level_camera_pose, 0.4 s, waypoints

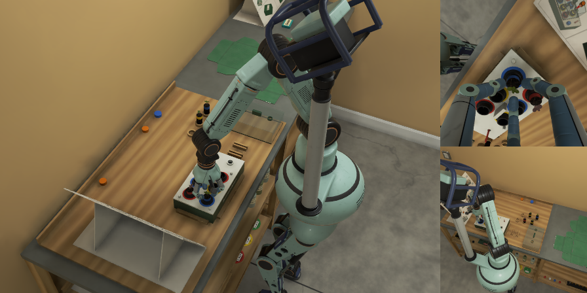R -22 1331 1049, 0 100 0, -97 0 24, 31, tips 0 -24 146, 21 12 146, -20 12 146. Base. Camera 2313, 1 72 69, 100 -2 0
R495833512500600500403500524031t500500500i500500500m500500500 B500500500

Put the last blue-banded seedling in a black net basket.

R495826522501600500403501524033t500499500i501500500m499500500
